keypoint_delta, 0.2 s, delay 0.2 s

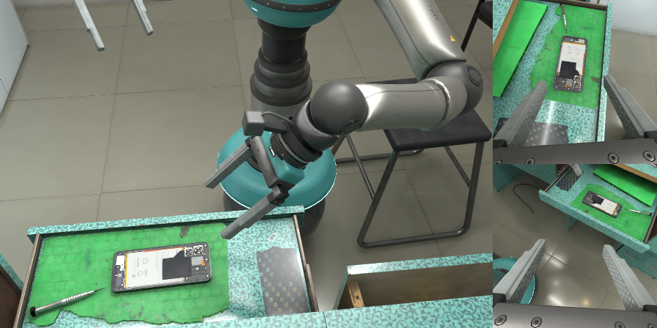R -219 446 709, 40 67 -62, -84 0 -54, 80. L -41 550 413, -68 72 -13, -30 -12 95, 80. Camera 1389, -1 74 67, 100 1 0

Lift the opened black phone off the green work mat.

R500500500500500500500500500 L439561477521515514489495506
